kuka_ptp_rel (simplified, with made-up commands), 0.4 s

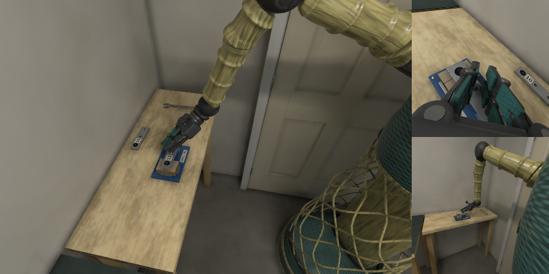R joints 116 3 -20 104 139 -51 27, 850 -375 101, 78 20 -60, 24 -97 -1, 16. Torso joints 833. Base. Camera 849 262 819, -16 -66 -73, -97 24 -1

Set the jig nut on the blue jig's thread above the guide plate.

PTP_REL {A1 -0.83, A2 0.13, A3 0.23, A4 -0.54, A5 0.43, A6 -0.13, A7 -0.38}
GRIP(7.7)
